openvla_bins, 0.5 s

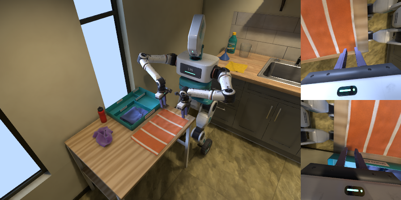R 118 47 1636, 13 74 66, -65 57 -50, 30. L 285 128 1514, 13 74 66, 65 -57 51, 30. Base. Camera 1132, -7 -78 -62

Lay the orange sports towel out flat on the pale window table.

111 137 109 111 119 141 59 128 128 128 128 128 128 60 128 128 128
